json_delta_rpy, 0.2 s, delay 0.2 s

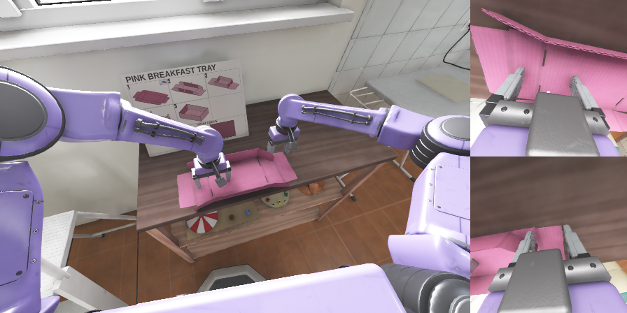R 540 -244 26, 1 0 -100, 12 -99 0, 60. L 450 19 14, 1 0 -100, 13 -99 0, 94. Base. Camera 118 -11 576, 60 -9 -79, -14 -99 0

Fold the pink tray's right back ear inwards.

{"right": {"position": {"x": 4.3, "y": 34.4, "z": -2.0}}}
